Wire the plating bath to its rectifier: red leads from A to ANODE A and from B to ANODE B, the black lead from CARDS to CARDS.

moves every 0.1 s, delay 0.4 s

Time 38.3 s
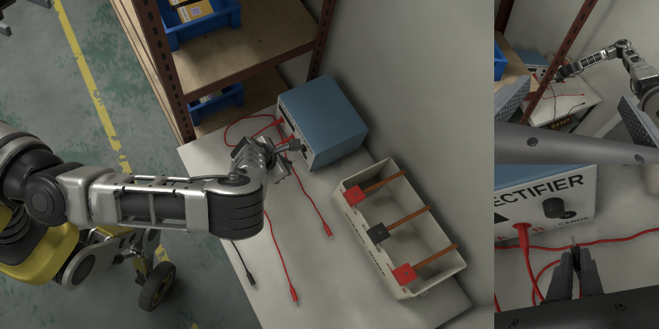C567 R518746354546585525547500412011e490644294 L381659399593507464468468411110e289710396

hold
R504500502
R507500505499499500500
R510500506
R511500507
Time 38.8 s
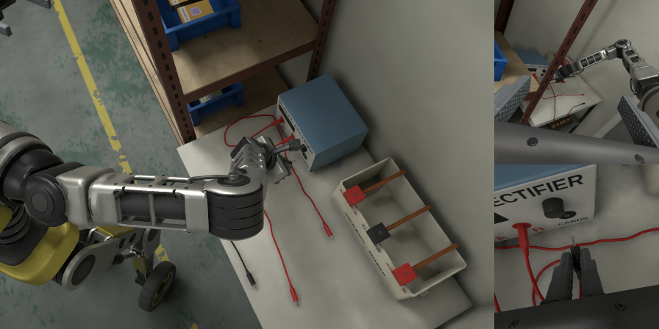C567 R518746354546585524547500411011e490644294 L381659399593507464468468411110e289710396

R511500506
R510500505
R510500505
R511499506
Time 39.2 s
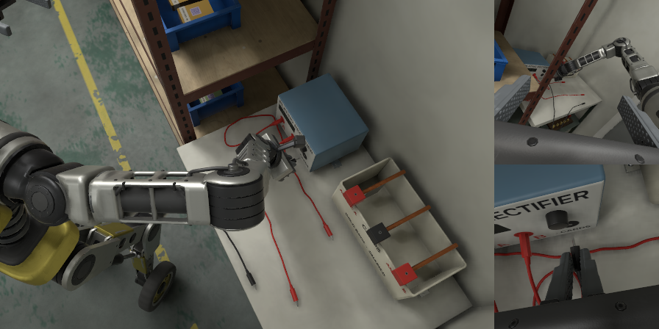C567 R522746356546586524547499412011e490643298 L381659399593507464468468411110e289710396

R515499507e500497514
R513500506
R513500506
R515500507
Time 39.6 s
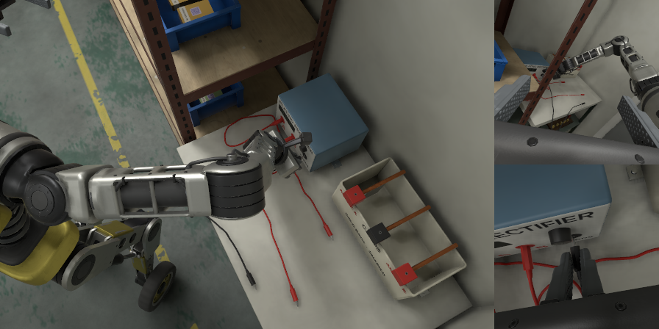C567 R525746358545586524547500412011e490642301 L380659398593507464468468411110e289710396

R516500508
R514500507
R506499502
R498499499
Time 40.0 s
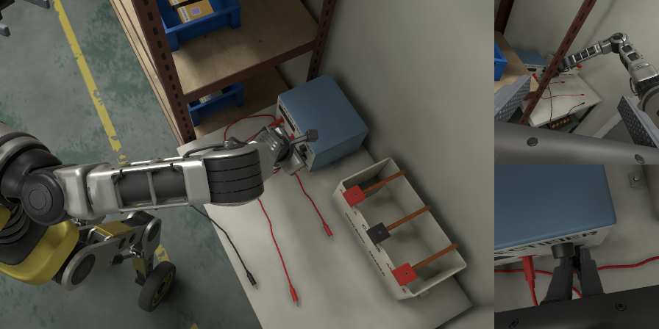C567 R528746360544587523547500412011e489641306 L380658398593507464468468411110e288710396

R497499498
R497499499
R497499499
hold
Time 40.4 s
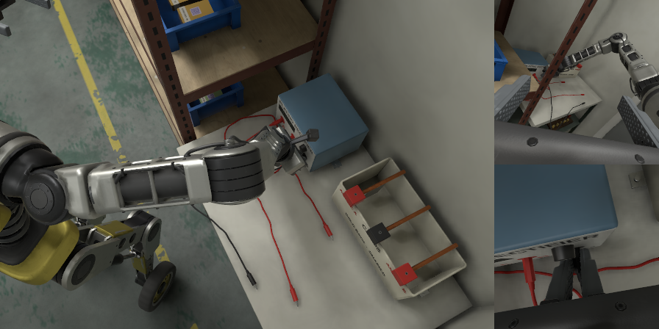C567 R528746360544587523547500412011e489641307 L381659399593507464468468411110e288710396

R497499499500500500515
hold
hold
hold
hold
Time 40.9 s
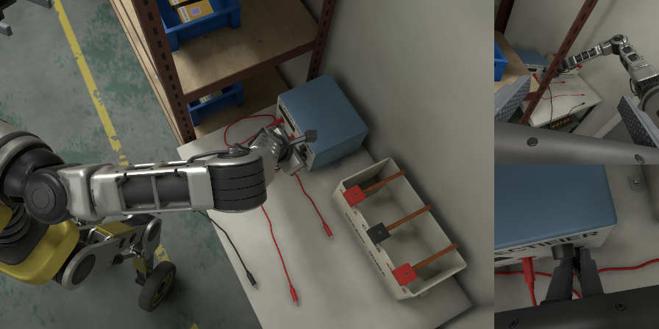C567 R528746360546585524547499412011e490642304 L381659399593507464468468411110e289710396

hold
R497497498
R494493496
R489488493e497491486
R485486489
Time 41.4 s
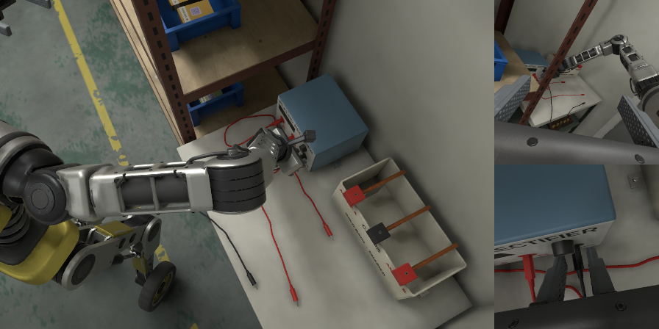C567 R527746359546585524547499412026e490642303 L381659399593507464468468411110e288710396

R481487486
R480490484
R480492482500504500500e495496479
R480493481501510500500e496498483
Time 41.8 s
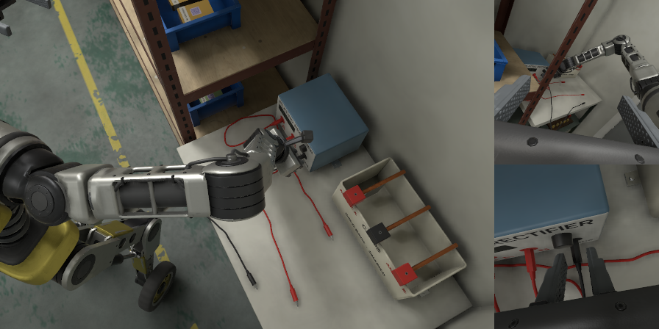C567 R525743358546586524547500412026e489640300 L381659399593507464468468411110e289710396

R481494480502515500500e496499485
R483495479503518500500e497499488
R484496477503519500500e497497491
R485495475503519499500e496495493
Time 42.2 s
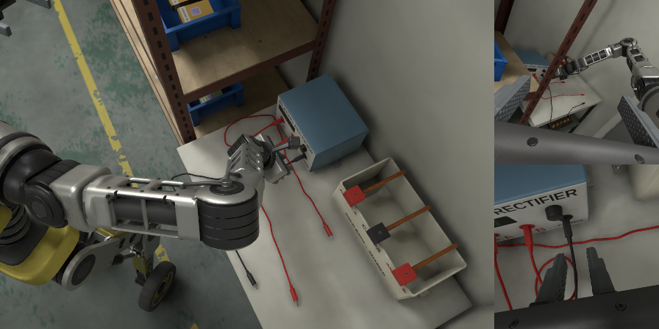C567 R516738351546585523545500411026e487638289 L381659398593507464468468411110e289710396

R488497473502519500500e496493495
R493497473502519500500e496491496
R501497473503520500500e496490497
R510498475503520500500e496491497
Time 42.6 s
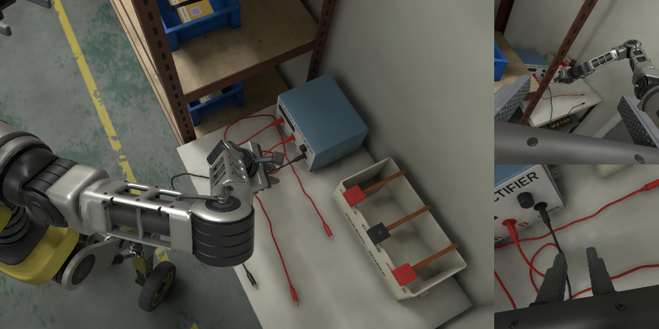C567 R509736341551585515522504403026e486637284 L381659399593507464468468411110e289710396

R519499480503519500500e497496498
R524500486503519499500e500502498
R526501490502519499500e503508499
R527502493502519500500
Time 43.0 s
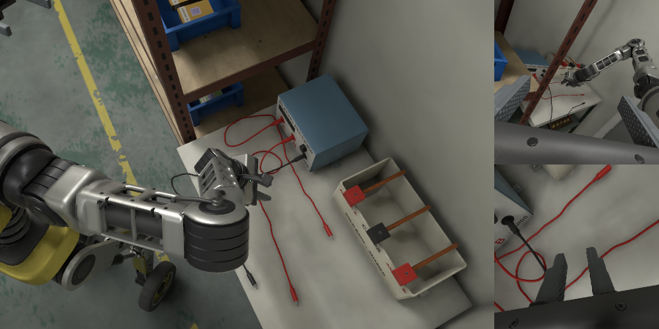C567 R506734330554584503493508401026e484633282 L381659399593507464468468411110e289710396

R527504495503519500500
R527504497503519500500
R527505498503519499500
R527506499503519499500
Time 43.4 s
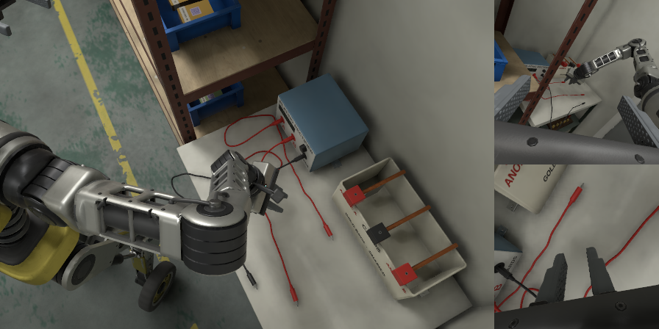C567 R515734323554584491465512407026e484634281 L381659399593507464468468411110e288710396

R525508499503518499500
R523510497502518500500e494572490
R518513496502518500500e492563499
R512513499503518499500e494546508
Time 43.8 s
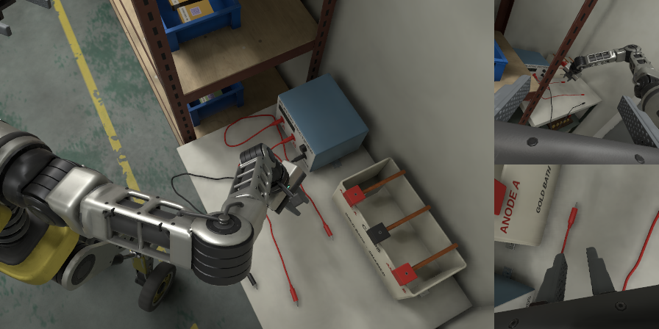C567 R527736322549584479440516422026e486644278 L381659399593507464468468411110e288710396

R507511498502516499500
R503508498502513499500
R501504499501507499500
hold
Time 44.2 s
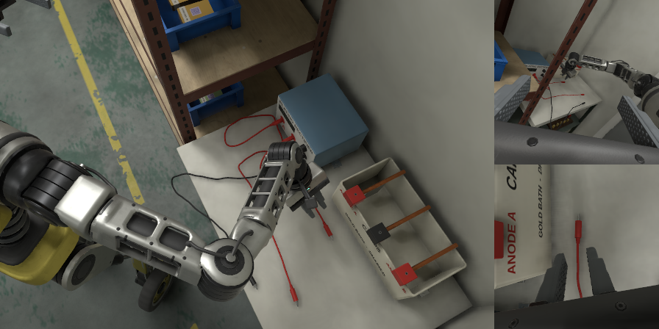C567 R537740321542586470421518442026e484671275 L381659398593507464468468411110e289710396

hold
R502502497
R505504494
R507507490500501500500
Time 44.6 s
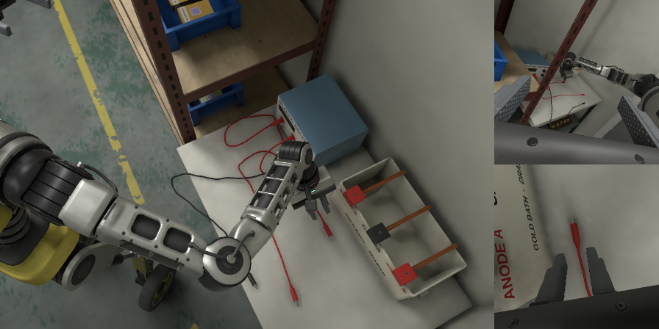C567 R539744320536586465411520459026e483680279 L381659399593507464468468411110e289710396

R509511487
R509514486
R508516488
R506515492
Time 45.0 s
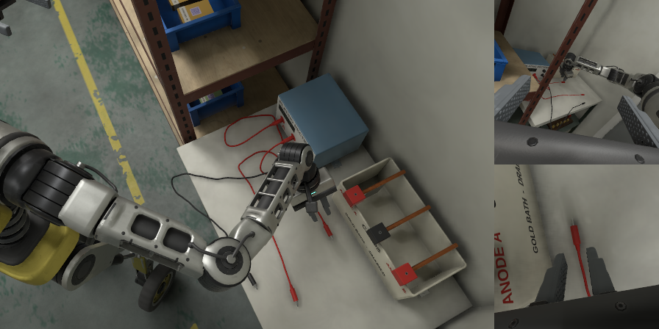C567 R540745319536586465411520458026e483680278 L381659399593507464468468411110e289710396

R505512495
R503508497500500499500
R502506499500500499474
hold
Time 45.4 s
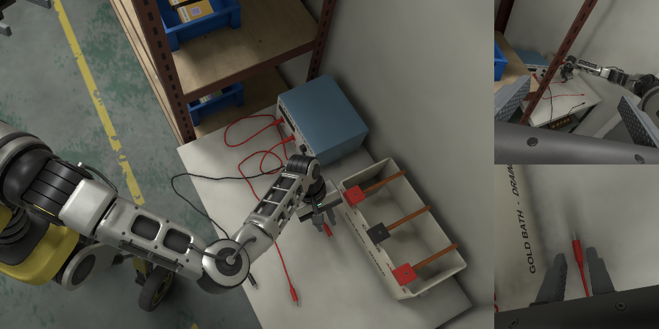C567 R543751313536586464411520459026e482681278 L381659399593507464468468411110e289710396

R500501500
hold
hold
hold
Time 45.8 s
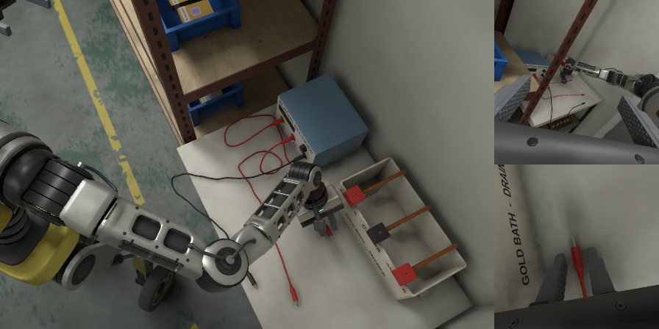C567 R545755312537586464411521459015e482684278 L381659399593507464468468411110e289710396

hold
R499498500
R499494501501500500500
R498487502504502500500
R497482504508504499500
R497481504512506499500
R496483505514507499500e500474485
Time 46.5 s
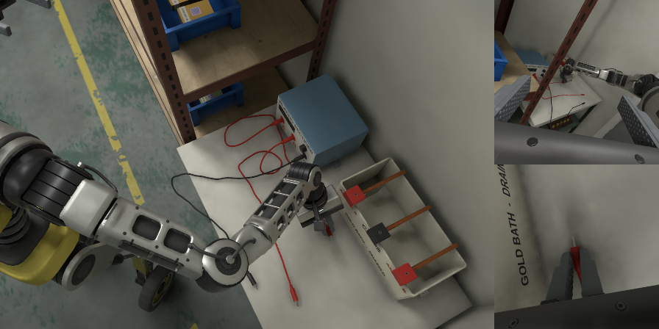C567 R545755312537586464411521459011e482684278 L381659399593507464468468411110e289710396

R496483507514507499500e496486485
R496484506514507499500
R496483504514507499500
R497480503515508498500
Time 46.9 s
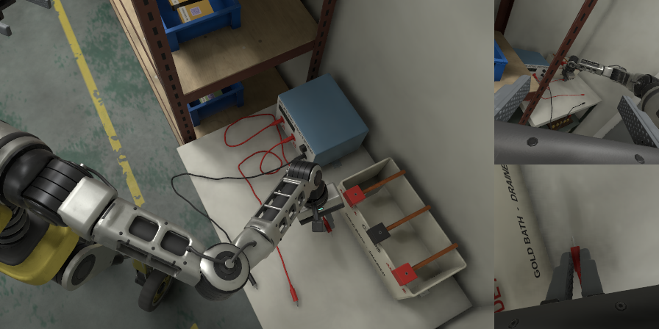C567 R544748313536589472409526467011e483675274 L381659399593507464468468411110e289710396

R498478503516508498500
R498478503516508498500
R498479503516508498500
R498479503516509498500
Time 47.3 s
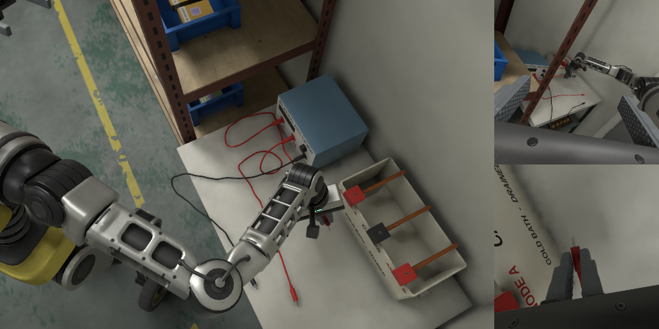C567 R542741316535593488407533483011e479674266 L381659399593507464468468411110e289710396

R498478503516509498500
R498478503516508498500
R499478502516508498500
R499478502516508499500
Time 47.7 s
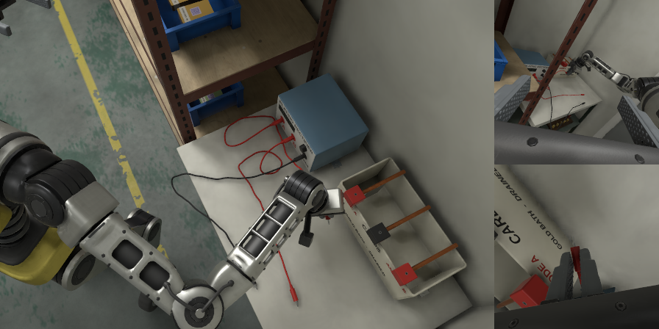C567 R541731317537593506407537502011e472683260 L381659399593507464468468411110e289710396

R500478502516508499500e489511497
R502477501516508498500e490510498
R504477501517508498500
R507478502517508498500
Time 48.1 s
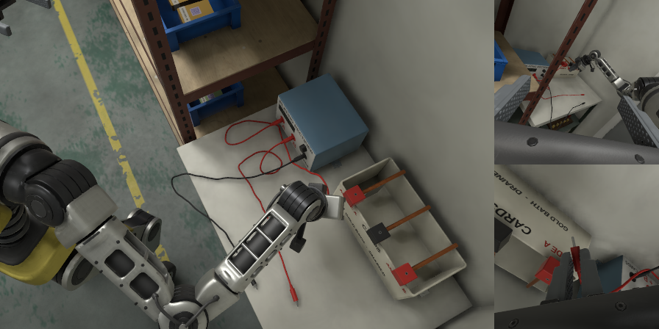C567 R540722318541588523410536523011e465691258 L381659399593507464468468411110e289710396

R511481504516508498500
R516486506516508498500
R519492507516508498500
R521498509516509498500
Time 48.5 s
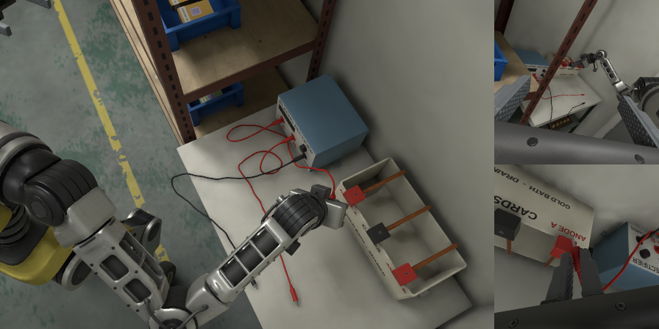C567 R540712318546580539414530542011e461695257 L381659399593507464468468411110e289710396

R520502509516509498500
R516503508517508498500
R512502506516507498500
R508501504513507499500
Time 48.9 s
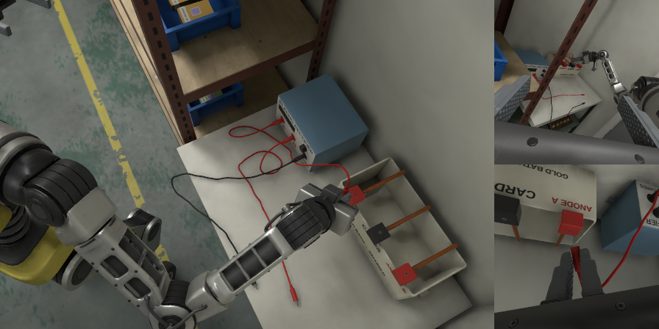C567 R547706321554568551421519558011e461700261 L381659399593507464468468411110e289710396

R505501503509505499500
hold
hold
hold
